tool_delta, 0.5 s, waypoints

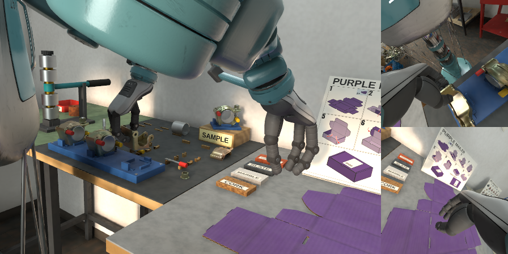R 169 189 501, 0 100 0, 91 0 42, 17, tips 15 31 124, 21 62 126, 4 63 125. L -140 224 749, 8 95 31, 58 -29 76, 9, tips 14 -32 124, 23 -55 125, 7 -56 125. Base. Camera 335, 1 25 97, 100 -6 0

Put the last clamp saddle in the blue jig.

R500500500500500500501t500500500i500500500m500501500 L497491528499499500491t503483495i498509496m499508496 B500500500
